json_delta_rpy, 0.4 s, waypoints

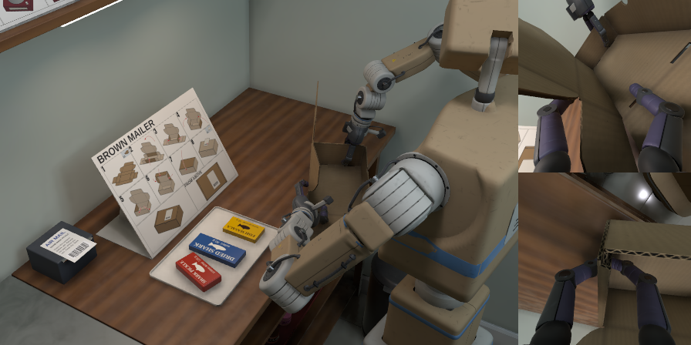R 483 -274 25, 25 7 -97, -58 81 -9, 3, tips 0 -7 144, 0 13 143. L 422 -40 45, 41 -88 -25, -70 -12 -70, 67, tips 0 46 144, 0 -38 146. Base. Camera -327 1030 1058, 54 -61 -58, -75 -67 0

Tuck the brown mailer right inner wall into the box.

{"right": {"position": {"x": -43.1, "y": -11.8, "z": 0.0}, "rotation": {"roll": 0.1, "pitch": 0.1, "yaw": -10.5}, "grip": 0.00, "thumb": {"thumb_x": 0.0, "thumb_y": 25.3, "thumb_z": -15.6}, "index": {"index_x": 0.0, "index_y": -28.8, "index_z": -15.1}}, "left": {"position": {"x": -1.3, "y": 1.5, "z": -10.0}, "rotation": {"roll": 1.7, "pitch": -1.1, "yaw": -0.5}, "grip": 0.57, "thumb": {"thumb_x": 0.0, "thumb_y": 8.2, "thumb_z": 4.6}, "index": {"index_x": 0.0, "index_y": 3.7, "index_z": 0.2}}, "base": {"forward": -0.1, "left": 0.0, "turn_left": 0.0}}
